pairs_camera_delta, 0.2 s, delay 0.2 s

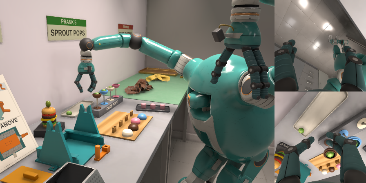R -276 -11 1197, -7 97 24, 79 -9 61, 31, tips 0 -25 146, 12 24 147, -12 23 146. L 239 -17 546, -3 97 25, -35 -25 90, 126, tips 0 75 145, 12 -74 147, -12 -74 147. Base. Camera 1283, 3 -97 -26

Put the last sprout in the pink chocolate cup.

R: position x=-43 y=+35 z=-33 rotation rx=-1.7 ry=+17.2 rz=+5.5 grip=+1 thumb thumb_x=+0 thumb_y=+0 thumb_z=+0 index index_x=+0 index_y=+0 index_z=+0 middle middle_x=+0 middle_y=+0 middle_z=+0 | L: position x=+0 y=+0 z=+0 | base forward=+0 left=+0 turn_left=+0.0
